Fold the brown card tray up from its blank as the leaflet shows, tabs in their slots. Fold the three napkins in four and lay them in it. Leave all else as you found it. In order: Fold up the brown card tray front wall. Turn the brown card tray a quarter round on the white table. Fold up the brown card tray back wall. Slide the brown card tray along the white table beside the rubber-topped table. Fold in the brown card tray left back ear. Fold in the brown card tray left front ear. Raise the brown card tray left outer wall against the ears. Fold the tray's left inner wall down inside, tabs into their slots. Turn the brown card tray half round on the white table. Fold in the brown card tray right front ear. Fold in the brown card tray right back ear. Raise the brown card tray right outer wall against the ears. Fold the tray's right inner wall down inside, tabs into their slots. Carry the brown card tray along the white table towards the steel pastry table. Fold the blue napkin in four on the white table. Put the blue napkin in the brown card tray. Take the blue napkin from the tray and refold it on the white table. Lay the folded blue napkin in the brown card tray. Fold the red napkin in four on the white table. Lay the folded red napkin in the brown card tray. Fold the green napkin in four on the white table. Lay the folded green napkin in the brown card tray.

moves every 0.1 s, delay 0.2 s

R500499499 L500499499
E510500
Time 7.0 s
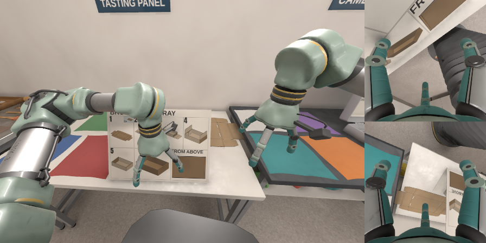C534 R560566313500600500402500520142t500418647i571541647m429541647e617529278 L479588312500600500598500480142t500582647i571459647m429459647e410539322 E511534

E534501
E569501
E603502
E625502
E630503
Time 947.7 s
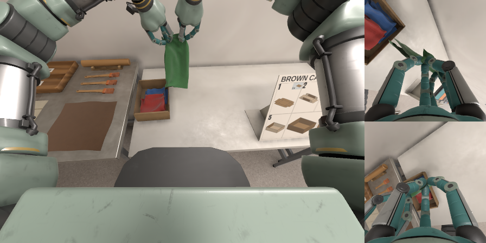C557 R503555391485587547554547430004t500494647i510508648m490506647e565513318 L484557388528584547494453588003t500507647i508492647m491494647e414526318 E500557

R493494501500500501500 L493494500501499501500
R485489504500499502500 L485490502501498501500
R477486506 L477487504502497502500
R473487506501498502500 L473488504502497502500
R470490506502498501500 L470490504502497502500
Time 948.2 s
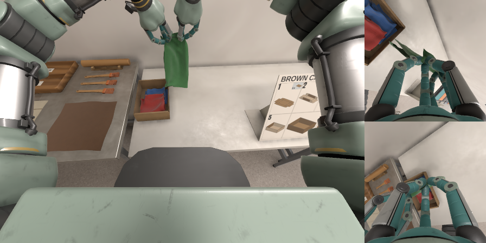C557 R501554392485587547554547430004t500494647i510508648m490506647e563513318 L482556389527584548494452588003t500507647i508492647m491494647e413525317 E500557

R468493506 L467493504502497500500
R466496505503498500500e457502501 L466496504
R464498504 L464498505501498499500
R463499504503498499500 L463499504501498499500
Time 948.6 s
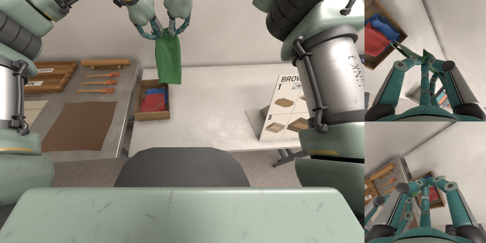C557 R492550394482586547555549432004t500494647i510508648m490506647e553513319 L473553391524583550492450586003t500507647i508492647m491494647e409524315 E500557

R463499504 L463499504501497499500
R466501504502498499500 L465501503
R469503503502499499500 L469503503501498499500
R476508502503499500500 L476507502
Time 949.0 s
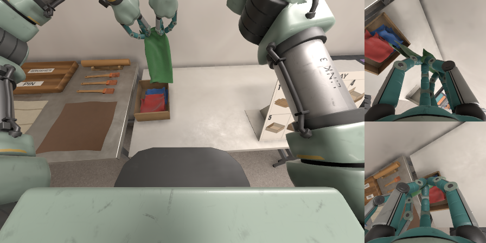C557 R479551397482585549556550434004t500494647i510508648m490506647e539515318 L460553393524582552489449586003t500507647i508492647m491494647e402526312 E500557

R483512500 L483511502502499500500
R491515499 L490515501
R496517499502500500500 L495517500502499501500
R499518498 L498517499
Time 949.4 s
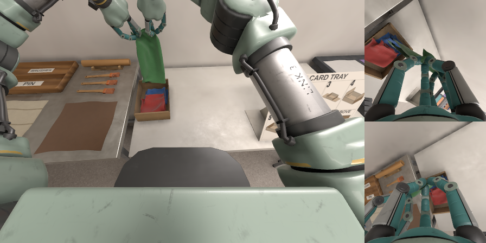C557 R470553398482584551557551436004t500494647i510508648m490506647e527518316 L451555394524582553487449585003t500507647i508492647m491494647e397528309 E500557

R500518498 L499517498
R501516497 L500516499
R501515497 L501515499
R502515497 L501514499
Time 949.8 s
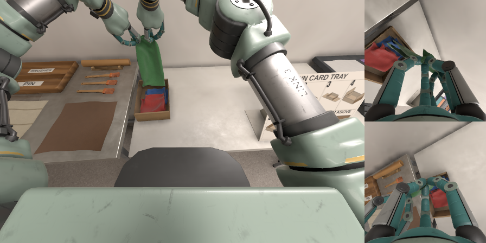C557 R468558399482584552557551436004t500494647i510508648m490506647e527521317 L449560395523581554487447584003t500507647i508492647m491494647e394532309 E500557

R502514498 L502513498
R502509498 L501509498
hold
R502500497
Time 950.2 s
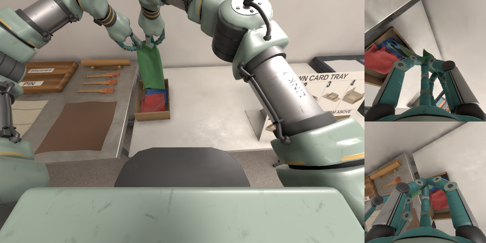C557 R468564399482584552558552437004t500494647i510508648m490506647e529524319 L449566395523581554487447584003t500507647i508492647m491494647e393535309 E500557

R502499497
hold
hold
hold
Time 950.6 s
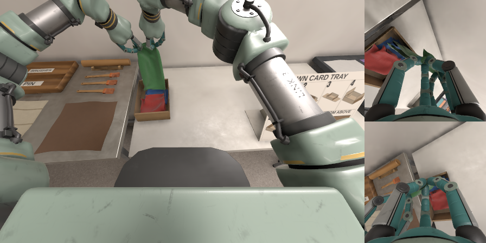C557 R468566399482584552557552437004t500494647i510508648m490506647e530524319 L449568395523581554487447584003t500507647i508492647m491494647e393536308 E500557

hold
R502498497 L502498499
hold
hold
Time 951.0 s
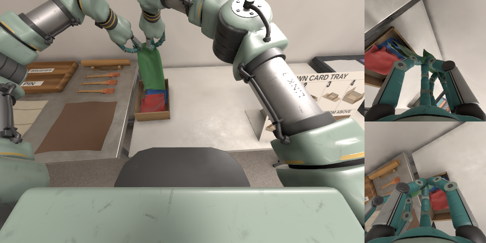C557 R468566399482584552557552437004t500494647i510508648m490506647e530524319 L449568395523581554487447584003t500507647i508492647m491494647e393536308 E500557

hold
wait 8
R502503494e501500500 L502502495
R502507491 L502506492
R503509488 L502509490
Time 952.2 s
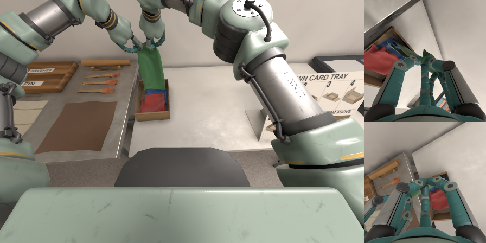C557 R468566399482584552558552437004t500494647i510508648m490506647e530524319 L449568395523581554487447584003t500507647i508492647m491494647e393536309 E500557

R503509487 L502510489
R503509487 L501510489
R502509487499500501500 L502510488
R502509486 L502508487499501499500
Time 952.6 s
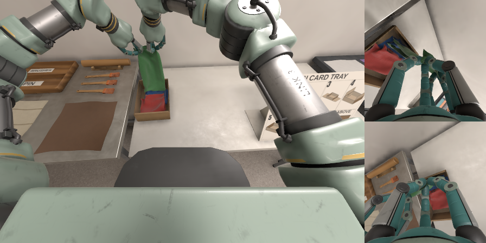C557 R469568396482584552558552437004t500494647i510508648m490506647e534523320 L450570392523581555487447584003t500507647i508492647m491494647e392538308 E500557

R503508485 L502507487
R503508484499500500500 L501507486
R503507484 L502508485499500500500
R502507483498499500500 L502507484
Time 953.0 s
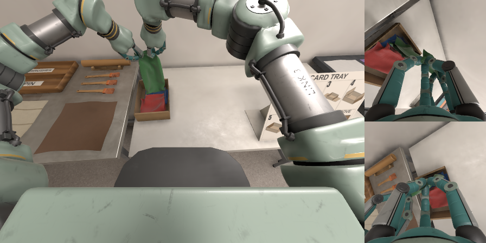C557 R469572392482584551557552436004t500494647i510508648m490506647e538523320 L450574389523581554487448584003t500507647i508492647m491494647e389540306 E500557

R502507482498499500500 L502507483498501500500
R503506482 L502506482498501500500
R503506480498500500500 L502507482498501500500
R503506480498500500500 L503506481498501500500
